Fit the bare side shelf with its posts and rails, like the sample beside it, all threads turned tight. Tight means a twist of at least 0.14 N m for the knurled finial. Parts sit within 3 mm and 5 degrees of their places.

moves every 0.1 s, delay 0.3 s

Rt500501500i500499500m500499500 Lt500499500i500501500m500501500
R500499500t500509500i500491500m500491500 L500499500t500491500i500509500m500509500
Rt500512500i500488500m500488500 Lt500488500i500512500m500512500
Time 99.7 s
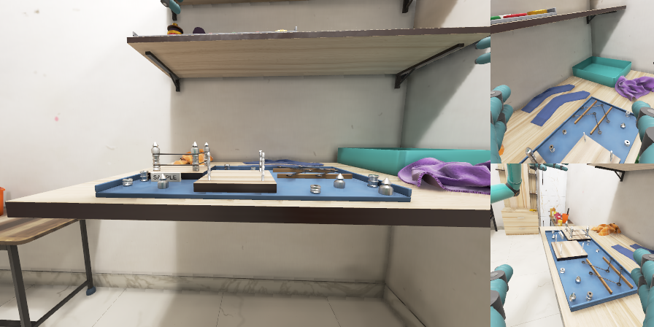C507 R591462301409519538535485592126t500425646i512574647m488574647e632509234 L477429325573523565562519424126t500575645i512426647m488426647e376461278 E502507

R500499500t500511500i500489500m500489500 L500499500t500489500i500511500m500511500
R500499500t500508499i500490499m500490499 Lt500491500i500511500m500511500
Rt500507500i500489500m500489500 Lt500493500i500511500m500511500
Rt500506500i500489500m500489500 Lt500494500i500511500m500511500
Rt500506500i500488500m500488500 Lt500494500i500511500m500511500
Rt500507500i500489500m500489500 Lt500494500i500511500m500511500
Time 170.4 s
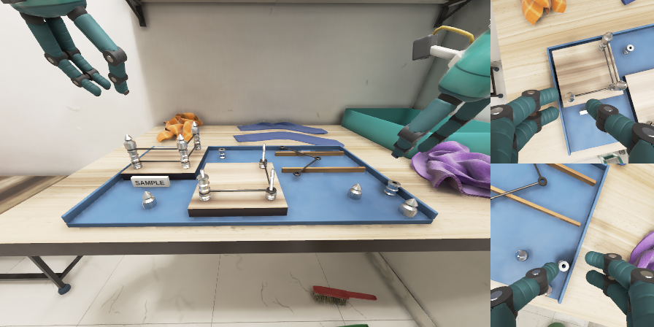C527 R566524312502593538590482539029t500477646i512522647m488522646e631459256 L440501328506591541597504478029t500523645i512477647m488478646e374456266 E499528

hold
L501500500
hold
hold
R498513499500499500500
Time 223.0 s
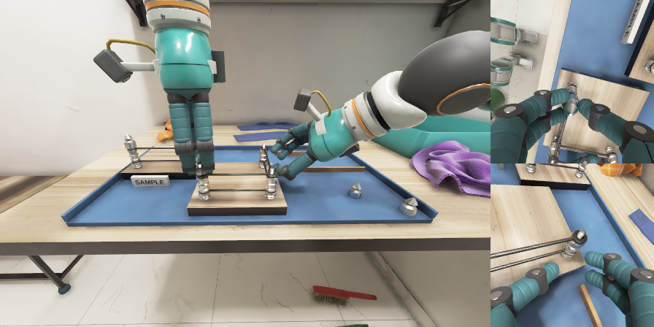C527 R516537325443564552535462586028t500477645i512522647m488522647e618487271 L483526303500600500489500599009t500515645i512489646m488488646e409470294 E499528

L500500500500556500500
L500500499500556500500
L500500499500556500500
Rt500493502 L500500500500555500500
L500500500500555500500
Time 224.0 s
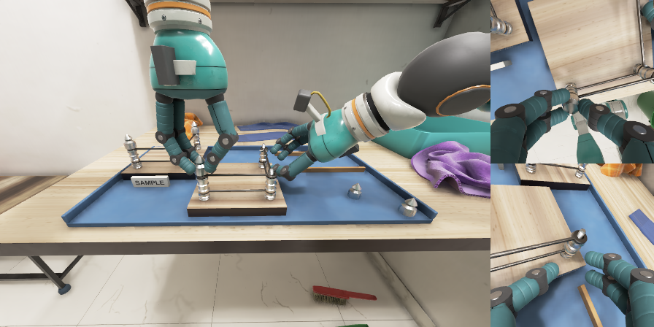C527 R516537325443564552535462586028t500477645i512522647m488522647e618487270 L484526303500600500591500459008t500514645i512489646m488488646e409469294 E499528

L499500500500556500500
L499500501500555500500
L499500501500556500500
L499500501500555500500
L499500501500555500500e500495500
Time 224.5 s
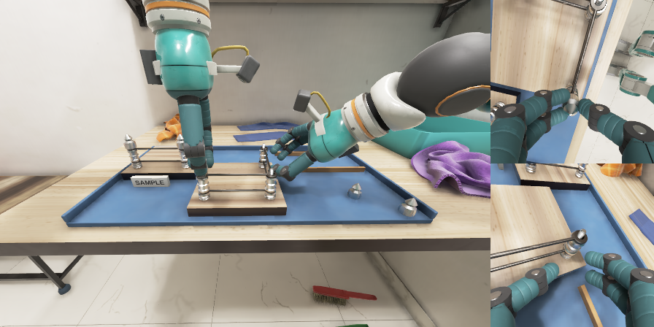C527 R515537325443564552535462586028t500477645i512522647m488522647e618487270 L483526303500600500510500400008t500514645i512489646m488488646e409467294 E499528

L499500501500556500500
Rt500494503 L500500501500556500500
L500500501500552500500
L500500501500533500500
hold
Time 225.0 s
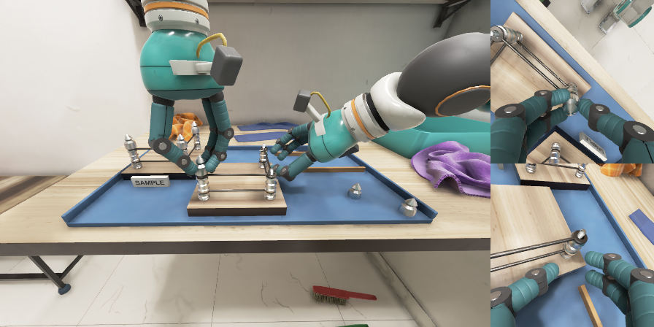C527 R515537325443564552535462585028t500477645i512522647m488522647e618487270 L483526303500600500419500442008t500514645i512489646m488488646e408466294 E499528

hold
L500500501500500500500
hold
Lt500490496i500507497m500508497
L500500501500499500500t500497499i500503499m500503499
Rt500493501 L500500501500497500500t500501500i500499500m500499500
L500500501500494500500t500502500i500498500m500498500
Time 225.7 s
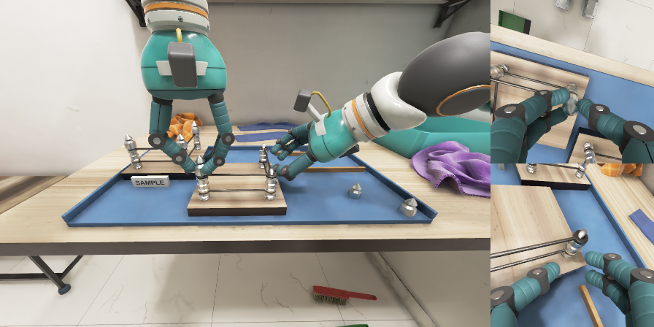C527 R516537325443564552535462586027t500478646i512522647m488522647e618487270 L483526303500600500403500477008t500514645i512489646m488488646e408466294 E499528

L500500500500488500500t500503500i500497500m500497500
L500500500500471500500t500504500i500496500m500496500
Rt500493502 L500501500500454500500t500505500i500493500m500494500
L500501500500447500500t500502500i500492500m500496500
L501501500499446500500i500495500e502499501
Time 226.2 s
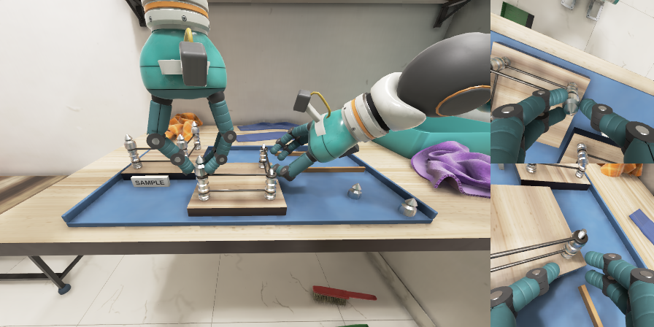C527 R516537325443564552535462586027t500477645i512522647m488522647e618487270 L483526303500600500411500454016t500518645i512486646m488485646e409466294 E499528

L501501500499446500500i500498500
L500501501500446500500
L500500501500445500500i500501500
L500500500500446500500
L500500500500445500500
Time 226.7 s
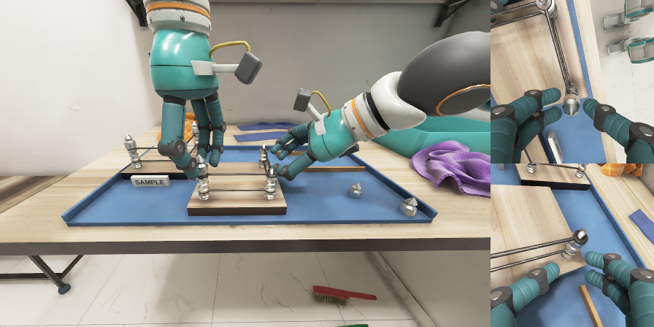C527 R515537325443564552535462586027t500478645i512522647m488522647e618487271 L483526303500600500482500402023t500520645i512480646m488481646e409466295 E499528

L500501500500445500500
L501501501500446501500
L501500501500446501500e502499501
L500500501500445500500
L499500501500446500500
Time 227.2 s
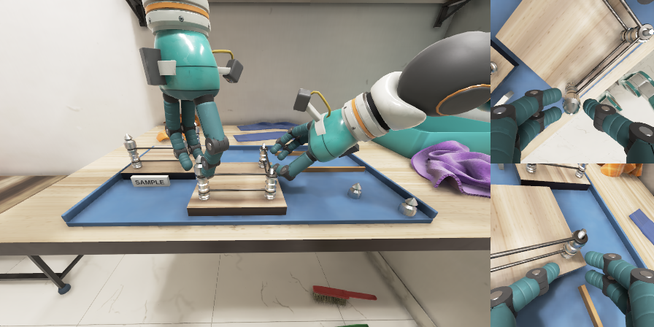C527 R515537325443564552535462586027t500478645i512522647m488522647e618487271 L483526303500600500575500434022t500520645i512481646m488481646e409468294 E499528

L500500501500446500500
L500500501500445500500
L500501501500445500500
L500501501500446500500e500500500
L500500500500446500500
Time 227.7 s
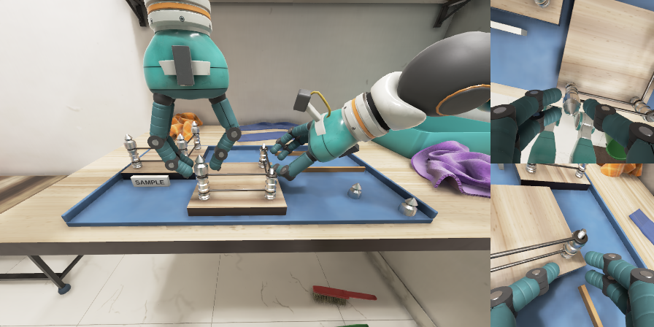C527 R516537325443564552535462586027t500477645i512522647m488522647e618487271 L484526303500600500596500529022t500520645i512481646m488481646e409469295 E499528

L499500500500445501500
L499500501500445500500
L499500501500446500500
L499500500500445500500
L500500500500445500500
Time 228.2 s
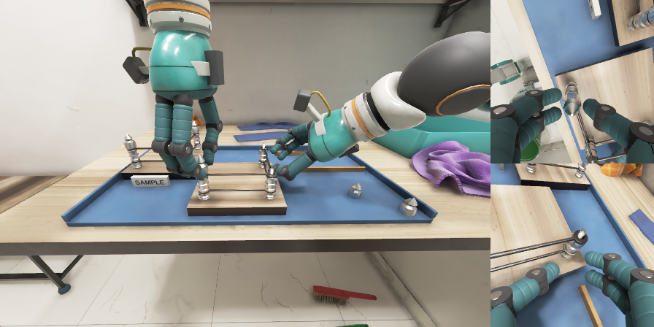C527 R516537325443564552535462586027t500477645i512522647m488522647e618487271 L483526303500600500524500597022t500520645i512481646m488481646e409470294 E499528

L500501501500446500500e500500500
L499501501500446500500
L499500500500445500500
L500500500500449500500
L500500500499469500500
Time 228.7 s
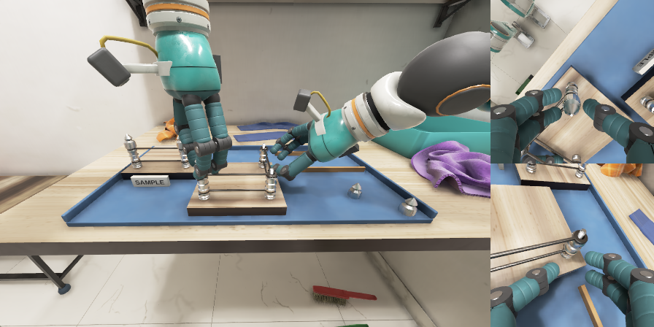C527 R516537325443564552535462586027t500477645i512522647m488522647e618487271 L483526303500600500430500571022t500520645i512481646m488481646e409471294 E499528

L500500500499489500500
L500500500500498500500
hold
hold
Lt500496500i500503500m500504500
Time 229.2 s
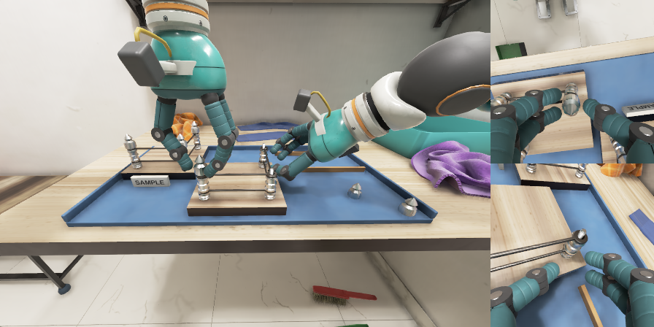C527 R515537325443564552535462586027t500477645i512522647m488522647e618487271 L483526303500600500402500519022t500520645i512481646m488481646e409473294 E499528

Lt500495500i500504500
Lm500504500
Rt500493503 Lt500495500i500504500m500505500
L500501501t500501500i500504500
Lt500501500i500504500m500502500
Rt500493502 Li500504501m500499500
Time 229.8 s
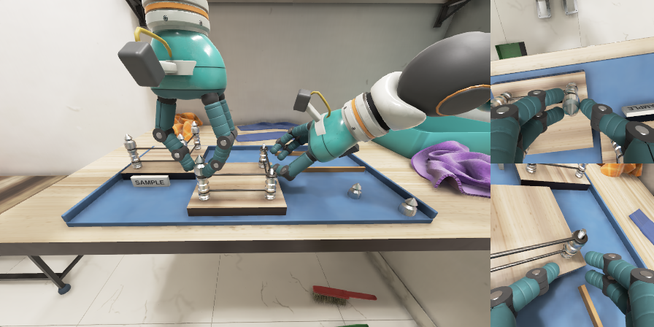C527 R515537325443564552535462586027t500477645i512522647m488522647e618487271 L483526303500600500402500519016t500517646i512484646m488484646e409473294 E499528

Li500504501
Lt500496498i500501499m500503499
Lt500491497i500505497m500507498
Rt500493501 L500500501500504500500t500492497i500504497
L500500501500523500500i500505498
L500500501500544500500t500492497i500506498m500506498
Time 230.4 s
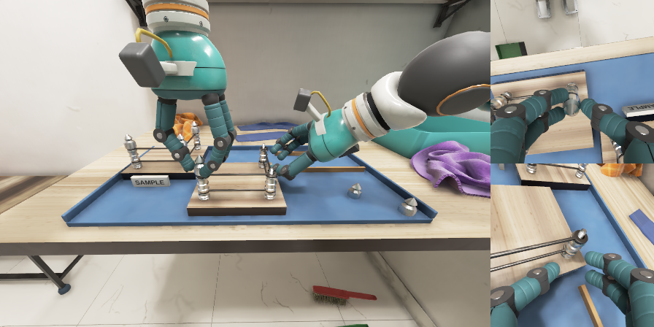C527 R516537325443564552535462586027t500478646i512522647m488522647e618487271 L483526303500600500402500519014t500517646i512488647m488486647e409473294 E499528

L500500501500553500500t500490496i500507497m500507497
Rt500493502 L500500501500555500500
L501500501500555500500t500489496i500508497m500508497e500494501
L501500500500555500500t500490496i500507497
L501500500500556500500
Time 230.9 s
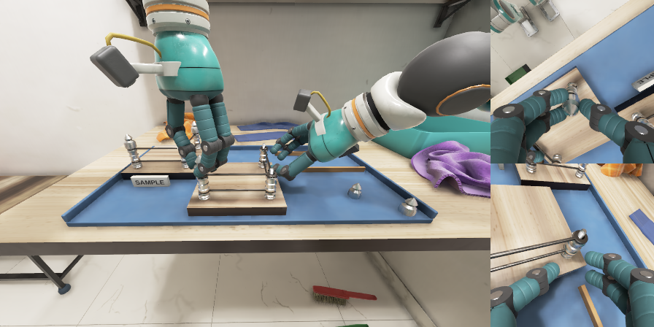C527 R516537325443564552535462586027t500478645i512522647m488522647e618487270 L483526303500600500427500568011t500515645i512488646m488487646e409472294 E499528

L501500500500556500500
L501500500500556500500
L500500500500556500500i500508497
L500500500499556500500t500488496i500509497m500509497
L500500500499555500500t500487495i500510496m500510496
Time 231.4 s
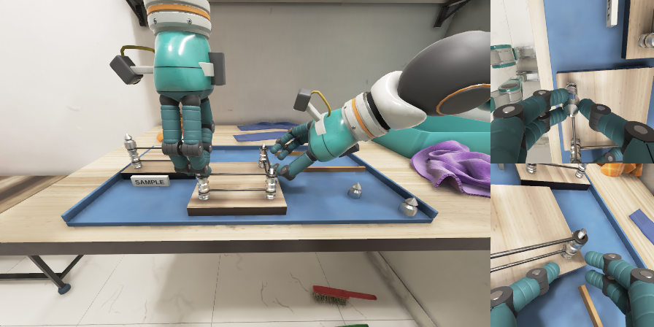C527 R516537325443564552535462586027t500478645i512522647m488522647e618487271 L483526303500600500522500598010t500515645i512488646m488488646e409470294 E499528

L500500499500555500500t500491496i500507497m500508497e500495500
L500500499500556500500
L500500499500556500500t500489496i500508497m500509497
L500500500500555500500t500487495i500509496
L500500500500555500500t500486495i500510496m500511496
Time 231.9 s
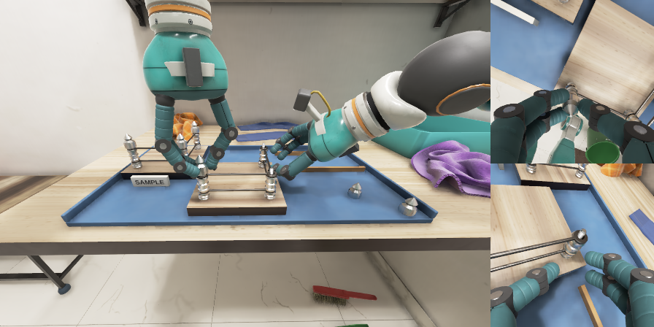C527 R515537325443564552535462586027t500477645i512522647m488522647e618487270 L483526303500600500595500530010t500515645i512489646m488488646e409469295 E499528

L499500500500555500500t500489495i500509496m500509496
L499500500500556500500t500491497i500507497m500507497
L499500500499556500500
L499500500499555500500t500490496i500508497m500508497
L499500500500555500500t500488495i500509496m500509496e499495500
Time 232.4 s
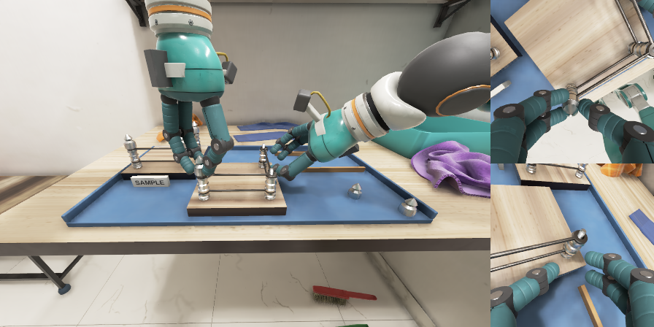C527 R515537325443564552535462586027t500477645i512522647m488522647e618487270 L484527303500600500574500433009t500515645i512489646m488488646e409468295 E499528

L499500500500555499500t500491496i500507497m500507497
Rt500493501 L499500501500555500500t500490496i500508497m500508497
L499500501500556500500t500491496i500507497m500507497
L500500501500556500500t500490496i500509497m500508497
L500500501500556500500i500508497
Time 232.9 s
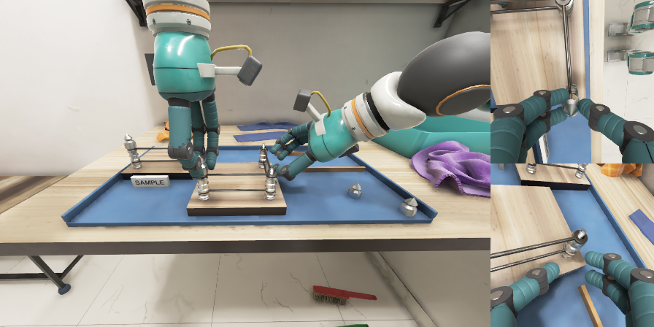C527 R515537325443564552535462586027t500477645i512522647m488522647e618487271 L483527303500600500479500402009t500515645i512488646m488488646e409467294 E499528

L500500501500551500500t500489495i500509496m500509496
Rt500493502 L500500501500532500500t500491497i500507497m500507498
L500500501500512500500
hold
Lm500507497
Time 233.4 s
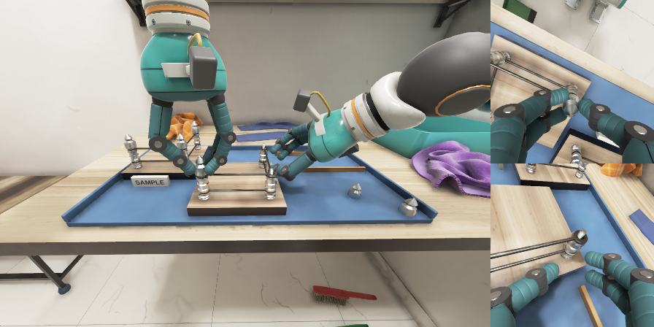C527 R515537325443564552535462585028t500477645i512522647m488522647e618487271 L483527303500600500405500468009t500515645i512489646m488488646e409467294 E499528

Lt500493497i500505498m500505498
Rt500494503 L500500501500498500500t500498499i500502499m500502499
L500500501500497500500t500501500i500499500m500499500
L500500500500494500500t500502500i500498500m500498500
L500500500500488500500t500503500i500497500m500497500
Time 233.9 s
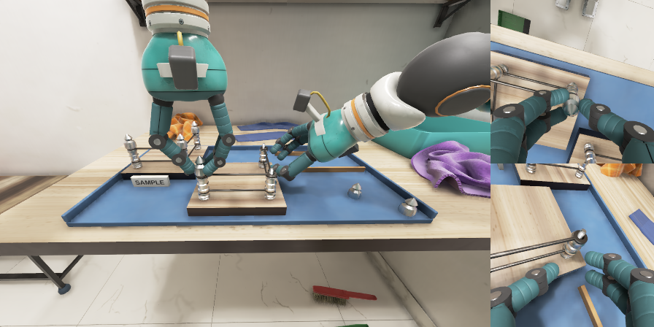C527 R515537325443564552535462585028t500477645i512522647m488522647e618487271 L483527303500600500403500477010t500515645i512489646m488488646e409466294 E499528

L500500500499471500500t500504500i500496500m500496500e500497500
L500500500499454500500i500496500
L500500501500447500500t500502500i500496500m500496500
Rt500493501 L500500500500446500500i500497500
L500500500500446500500
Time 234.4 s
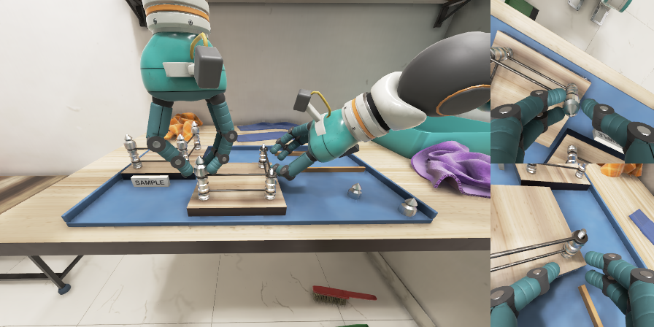C527 R516537325443564552535462586027t500478646i512522647m488522647e618487270 L483527303500600500416500446018t500520646i512485646m488484647e409466294 E499528

L500500500500445500500
L501500500500445500500i500499500
L501500500500445500500
L500501501500446500500e500499500
L500501501500446500500
